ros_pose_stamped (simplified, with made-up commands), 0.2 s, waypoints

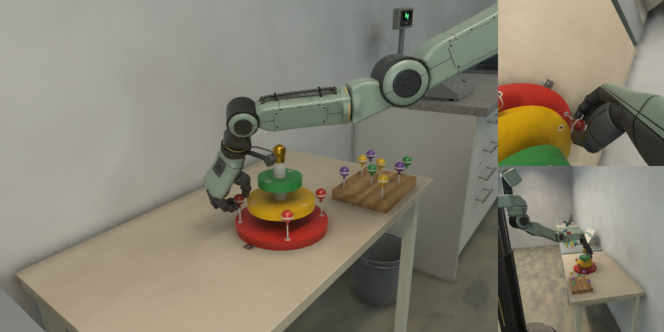R 592 521 95, 35 -60 -72, 28 80 -53, 21, tips 20 36 148, 31 77 149, 8 77 149, -14 52 67. Camera -224 1068 547, 76 -55 -35, -60 -80 -6
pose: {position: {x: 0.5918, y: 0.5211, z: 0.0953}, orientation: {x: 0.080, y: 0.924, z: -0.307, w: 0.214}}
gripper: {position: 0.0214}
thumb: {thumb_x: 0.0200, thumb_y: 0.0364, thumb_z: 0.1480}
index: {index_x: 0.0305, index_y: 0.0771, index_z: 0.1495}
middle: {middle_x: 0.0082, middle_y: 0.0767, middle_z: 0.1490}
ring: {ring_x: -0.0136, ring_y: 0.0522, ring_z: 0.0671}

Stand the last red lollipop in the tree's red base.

pose: {position: {x: 0.5920, y: 0.5215, z: 0.0924}, orientation: {x: 0.080, y: 0.924, z: -0.306, w: 0.214}}
gripper: {position: 0.0066}
thumb: {thumb_x: 0.0208, thumb_y: 0.0474, thumb_z: 0.1453}
index: {index_x: 0.0294, index_y: 0.0712, index_z: 0.1477}
middle: {middle_x: 0.0080, middle_y: 0.0711, middle_z: 0.1470}
ring: {ring_x: -0.0136, ring_y: 0.0523, ring_z: 0.0671}
